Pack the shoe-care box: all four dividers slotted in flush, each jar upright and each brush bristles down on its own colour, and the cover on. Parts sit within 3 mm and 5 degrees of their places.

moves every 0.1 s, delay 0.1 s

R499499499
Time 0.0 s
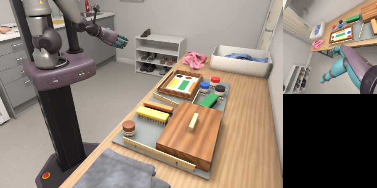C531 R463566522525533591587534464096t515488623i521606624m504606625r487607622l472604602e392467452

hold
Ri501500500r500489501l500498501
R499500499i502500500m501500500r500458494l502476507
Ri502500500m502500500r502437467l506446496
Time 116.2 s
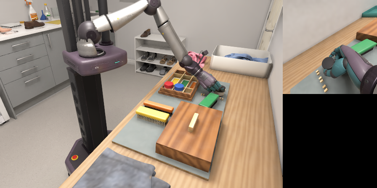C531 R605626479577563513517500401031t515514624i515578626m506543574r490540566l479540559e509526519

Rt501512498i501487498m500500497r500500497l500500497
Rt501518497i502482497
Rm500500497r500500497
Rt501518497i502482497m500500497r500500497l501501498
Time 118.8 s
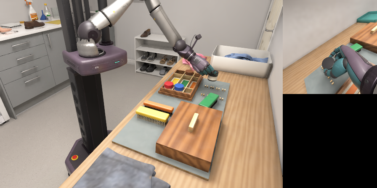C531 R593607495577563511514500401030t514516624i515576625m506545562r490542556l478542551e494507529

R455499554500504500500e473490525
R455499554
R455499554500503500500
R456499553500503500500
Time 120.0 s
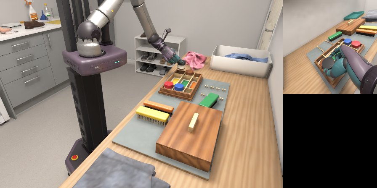C531 R560610536578563504505500400030t515516624i515576625m506545562r490543556l478542551e481502540

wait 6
R500499499
hold
hold
R499508499
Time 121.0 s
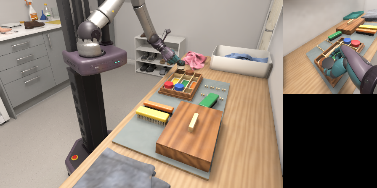C531 R560610537578563504505500400030t515516624i515576625m506545562r490543556l478542551e481503540

R499516499
R499521499
R499521500
R499522500
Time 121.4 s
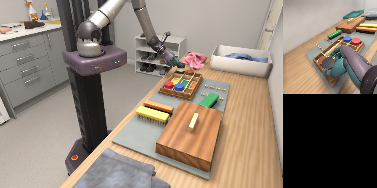C531 R560616536578563504505500400030t515516624i515576625m506545562r490543556l478542551e483507542

R499523500
R499521499
R499517499
hold
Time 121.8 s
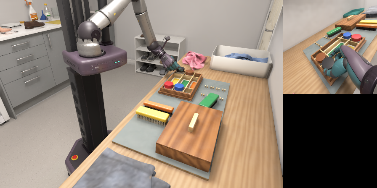C531 R560623537578563504505500400030t515516624i515576625m506545562r490543556l478542551e486512544

hold
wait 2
R499500499t501514499i501487498
Rt500505500i500496500
Rt500499500i500501500
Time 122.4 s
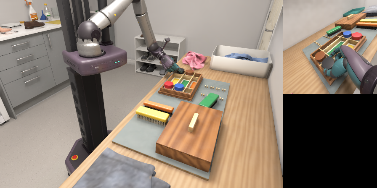C531 R560624537578563504505500400031t515515624i515577626m506545562r490543556l478542551e486513545

Rt500497500i500503500
Rt500495500i500505500
Rt500494500i500508500m500499505r500499502l500499501
Rt500496500i500506500m500498507r500498506l501497503
Rt500499500i500503500m500499508r500499504l501498505
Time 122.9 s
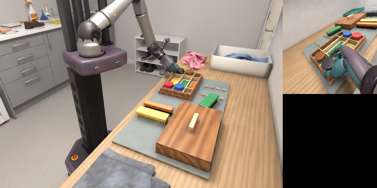C531 R560624536578563504505500400040t515509624i515585626m506543568r490541560l478540553e486513545

Rm500500506l500499503
Rm500500505r500500502l500500502
Rl500500502
Rr500500502
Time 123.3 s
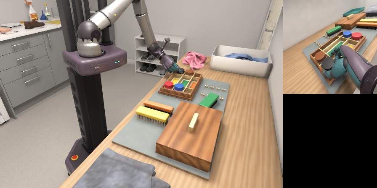C531 R560624536578563504505500400040t515509624i515585626m506543574r490541562l478539557e486513545

Rr500500502l501500502
Rr500500502l501500502
Rr500500502
R500498499
R499488498r500499501l500500501
R497479494500500501500
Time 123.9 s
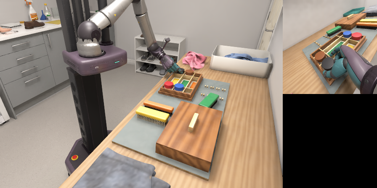C531 R560623536578563504505500400040t515509624i515585626m506543574r490541565l479539559e486513545

R491478482500502502500r500499501e492478489
R485483468500505504500
R479490453500508505500
R475494442500509506500t500503500i500497500
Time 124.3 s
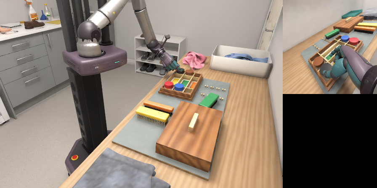C531 R556618528576566501501500400040t515509624i515585626m506543574r490540566l478539560e484505540

R471498435500510506500t500505500i500496500r500500499l500500499
R469499432500511507500t500502500i500497500r501500500l501500500e502483479
R469499432500511507500t500505500i500495500r500500499l500500499e502485478
R469498432501511507500t500499500i500500499r500500501l501500500e503485477
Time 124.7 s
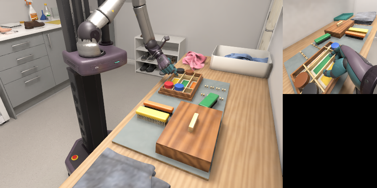C531 R547617508570571493490500401034t515513624i515581626m506543574r490540566l479539559e485500533

R469499431501511507500t500499500i500501500e504486475
R469498431501511507500t500499500i500499500e505487474
R469499431501512507500t500506500i500493500r500500499e506489473
R469499431502511507500t500503500i500498500r500500499e506490472
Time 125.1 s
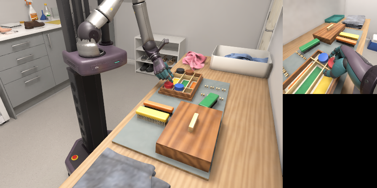C531 R537617486564576486478500402032t515514624i515578625m506543574r490540566l479539559e486495525

R469499431502511507500t500507499i500494499e507491472
R469499431502511507500t500499500i500502500e507492471
R468499431502511507500i500502500e508494470
R469499432502511507500t500499500i500501500e508495468
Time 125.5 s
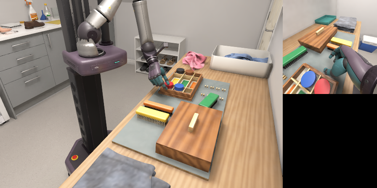C531 R527617464556581481467500406028t515517624i515577625m506543574r490540566l479539559e488493516

R470498434503511506500t500506500i500494500e508496468
R472500439503510506500t500502500i500498500
R477505452502508505500t500507499i500495499
R483510467t500498500i500502500
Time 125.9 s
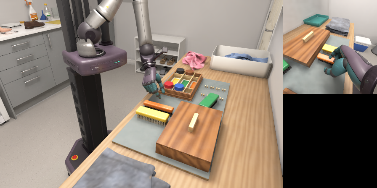C531 R518618444548585477457501410023t515520624i515573625m506543574r490540566l479539559e491492506

R490509482500503502500
hold
R497502497
hold
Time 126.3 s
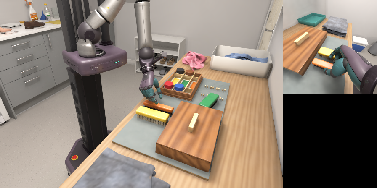C531 R516620439546586476454500411026t515518624i515575625m506543574r490540566l479539559e494494504

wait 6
R499499501
hold
hold
hold
R499508500
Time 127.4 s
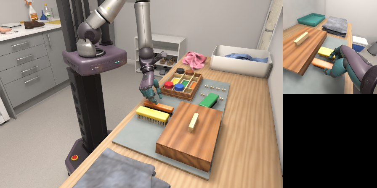C531 R516620440546586476454500411026t515518624i515575625m506543574r490540566l479539559e494495504

R499516500
R499519500
R499517501
R498511501
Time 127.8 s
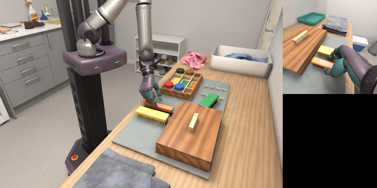C531 R516625440546586476454500411026t515518624i515575625m506543574r490540566l479539559e498499505

hold
R498502500
Rt500505500i500496500
hold
